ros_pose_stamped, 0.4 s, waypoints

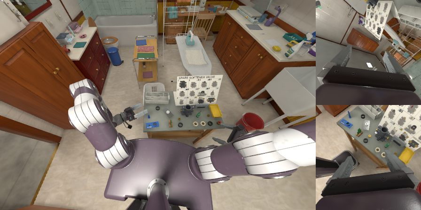R 251 -339 309, 48 49 -73, 83 -52 19, 94. L 372 156 291, 62 -78 -7, 69 58 -43, 94. Base. Camera 9 3 932, 53 7 -85, 12 -99 0
right_pose: {position: {x: 0.2510, y: -0.3386, z: 0.3086}, orientation: {x: -0.798, y: -0.479, z: -0.355, w: 0.094}}
right_gripper: {position: 0.0940}
left_pose: {position: {x: 0.3718, y: 0.1557, z: 0.2912}, orientation: {x: 0.166, y: 0.713, z: -0.425, w: 0.532}}
left_gripper: {position: 0.0940}
base: {forward: 0.0000, left: 0.0000, turn_left: 0.000}

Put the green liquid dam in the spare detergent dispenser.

right_pose: {position: {x: 0.2507, y: -0.3374, z: 0.3090}, orientation: {x: -0.798, y: -0.479, z: -0.355, w: 0.092}}
left_pose: {position: {x: 0.3718, y: 0.1568, z: 0.2910}, orientation: {x: 0.166, y: 0.713, z: -0.426, w: 0.532}}
base: {forward: 0.0235, left: -0.0595, turn_left: 0.110}
